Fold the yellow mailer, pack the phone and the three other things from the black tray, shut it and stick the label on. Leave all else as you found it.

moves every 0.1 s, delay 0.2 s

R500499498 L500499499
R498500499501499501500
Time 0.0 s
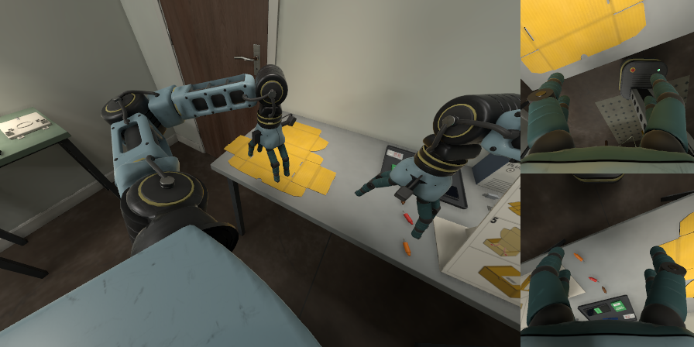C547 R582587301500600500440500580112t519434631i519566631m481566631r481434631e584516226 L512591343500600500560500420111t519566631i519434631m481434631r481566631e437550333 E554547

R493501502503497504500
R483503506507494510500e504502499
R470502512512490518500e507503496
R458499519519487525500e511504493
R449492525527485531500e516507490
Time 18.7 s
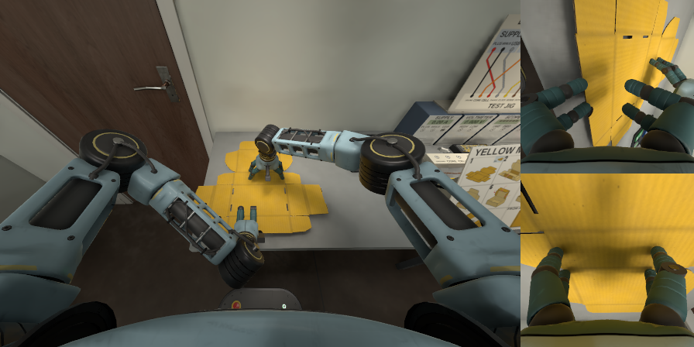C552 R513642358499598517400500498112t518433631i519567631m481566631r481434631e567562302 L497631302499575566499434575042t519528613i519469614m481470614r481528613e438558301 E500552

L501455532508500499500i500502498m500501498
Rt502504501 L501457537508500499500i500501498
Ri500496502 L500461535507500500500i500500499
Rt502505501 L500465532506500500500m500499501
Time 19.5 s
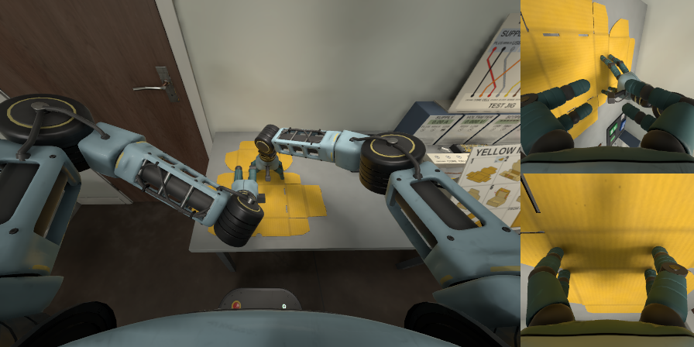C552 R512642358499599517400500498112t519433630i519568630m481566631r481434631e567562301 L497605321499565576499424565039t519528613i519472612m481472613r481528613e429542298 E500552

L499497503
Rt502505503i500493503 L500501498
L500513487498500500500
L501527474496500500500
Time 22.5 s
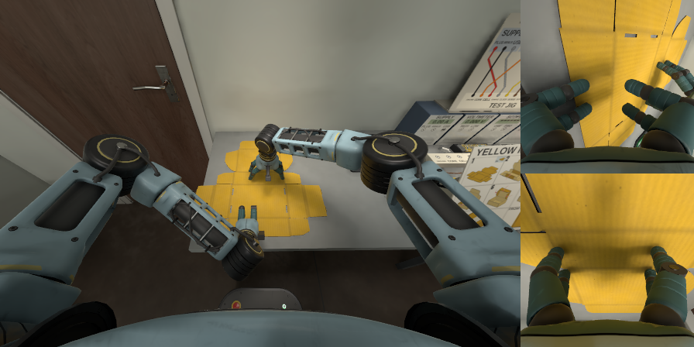C552 R513639355500599517400500498101t520440633i519558634m481566631r481434631e569560300 L497641304499577564498436577039t519528613i519472612m481472613r481528613e438562299 E500552

R507492458494500500500t499494498i500507498
R506499456493500500500t498493498i500510497
R499508463494500500500
R491516472t499497499
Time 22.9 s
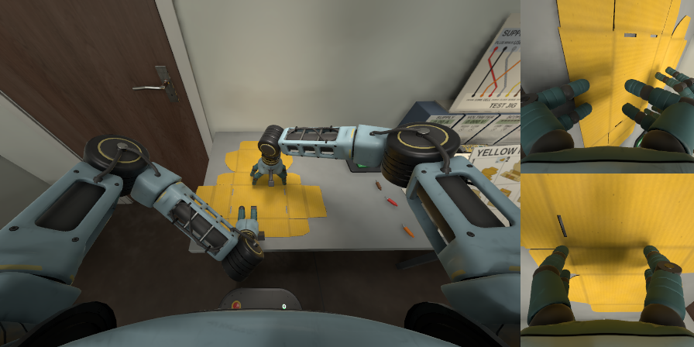C552 R515637342499599512400500498111t519436632i519563632m481566631r481434631e577556300 L497641304499576564498436576039t519528613i519472613m481472613r481528613e439563299 E500552

R490519483497500500500
R493516492
R498513497
R500511498 L500499500
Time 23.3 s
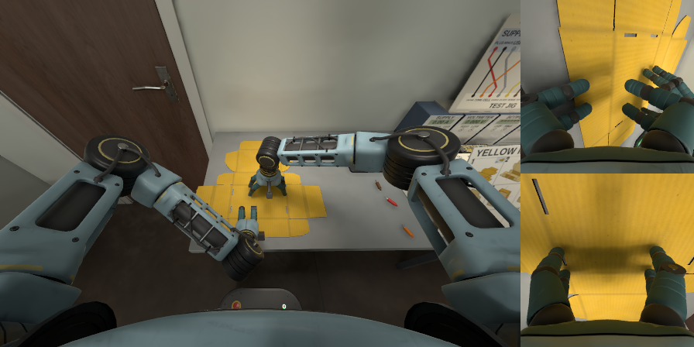C552 R513642337500600509400500499112t518433631i519565631m481566631r481434631e577559300 L497641304499576564498436576039t519528613i519472613m481472613r481528613e439563299 E500552

Ri500501500 L500494505
Rt501502501 L500487511
L500481516
Rt501503501 L500479519
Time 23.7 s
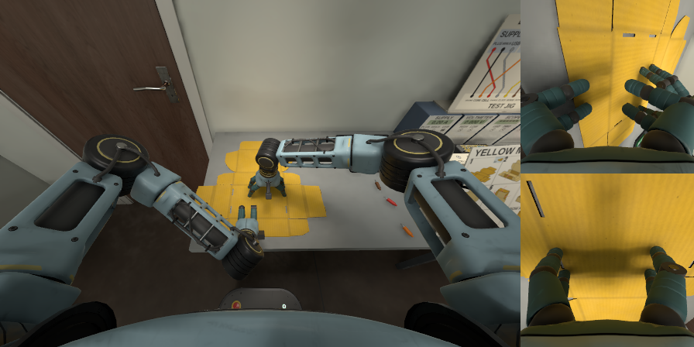C552 R513643338499600508400499499112t518432630i519565631m481566631r481434631e576559301 L497640306499576564498436576039t519528613i519472613m481472613r481528613e438561300 E500552

L499481522
L499485524502500500500
Rt501504501 L499489526508500500500
Rt501504502i500501500 L500494526514500501500
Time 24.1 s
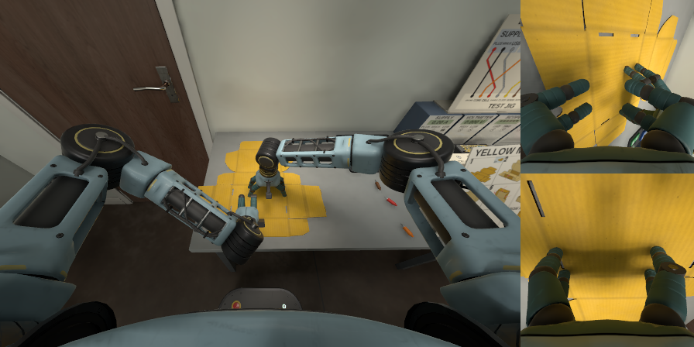C552 R513643338499600508400499499112t518433630i519566631m481566631r481434631e576560301 L497633312499576565498435576039t519528613i519472613m481472613r481528613e434556300 E500552

L500499526519500501500
R500510498 L500504525520500500500
Ri500501499 L499504517515500500500
Rt501505502
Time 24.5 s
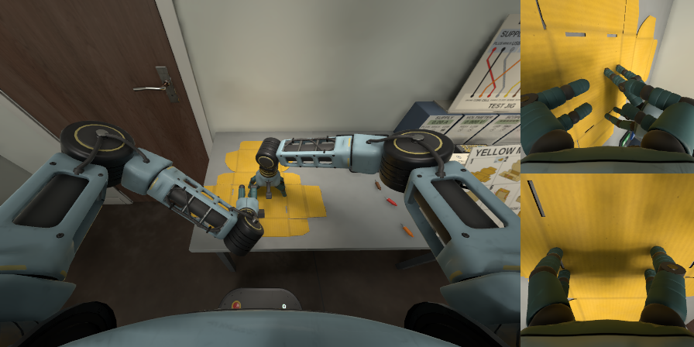C552 R513643338499600508400499498112t518433631i519566631m481566631r481434631e576559301 L497632323498561579499421561039t519528613i519472613m481472613r481528613e437557300 E500552

L500501502
hold
Ri500501500 L500500500501500500500
L500499499499500500500
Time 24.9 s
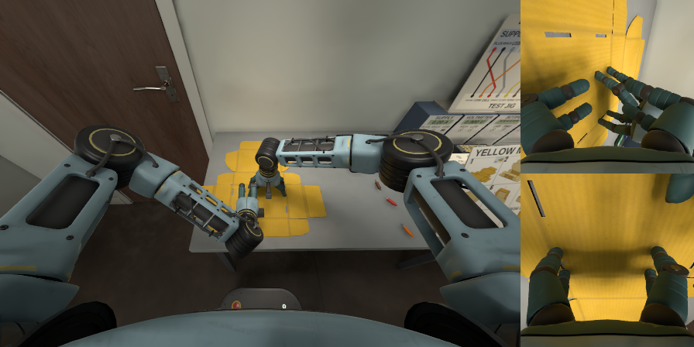C552 R513643338500600508400500498112t518433631i519566630m481566631r481434631e576559301 L497632324498558582499418558039t519528613i519472613m481472613r481528613e438558300 E500552

Rt502506502 L499497492493500500500
L500495484486500500500
Ri500501501 L500497477480500500500e486488499
L500499474479500499500e487491498
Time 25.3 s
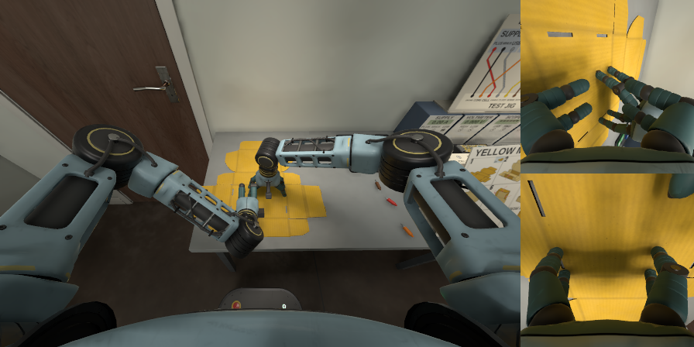C552 R513643338500600508400500498112t519433631i519567630m481566631r481434631e576559301 L497632322498563578499422563039t519528613i519472613m481472613r481528613e437557300 E500552

Ri500500501 L499499471483500499500e490492499
Rt501506502e496501501 L497497469489500500500
L494488469491500500500
Rt501506503 L492481472492500500500
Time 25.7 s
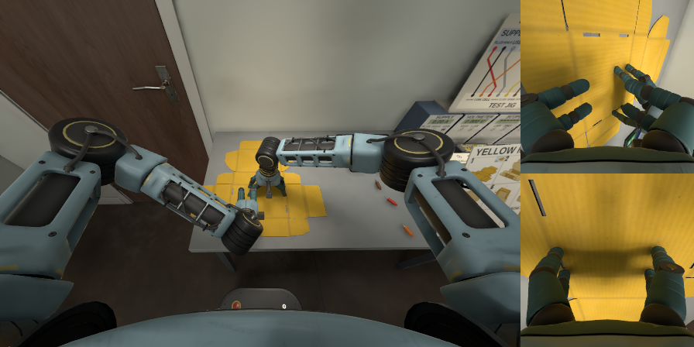C552 R513642338500600508400500498112t519433631i519567631m481566631r481434631e576559301 L497631312499577564499436577039t519528613i519472613m481472613r481528613e433553300 E500552

Ri500499500 L493483481493500500500
L496491490
hold
Rt501507502
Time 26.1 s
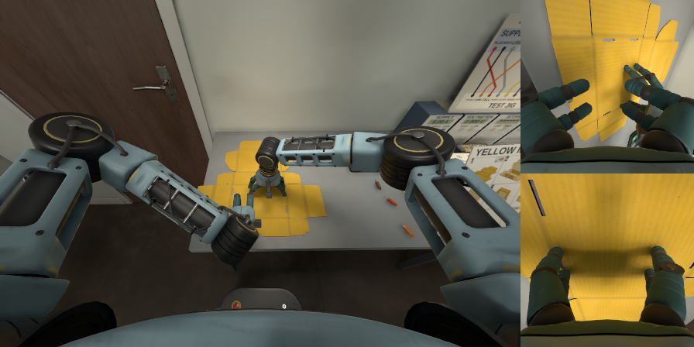C552 R513642338500600508400500498112t519433631i519566631m481566631r481434631e576558301 L495626304499582558499442582039t519528613i519472613m481472613r481528613e431551299 E500552

hold
hold
R499498501502501500500t501508503 L498513490504500500500
R499487506503501500500 L498525482507500500500
R498484520505501500500 L498534478508501500500
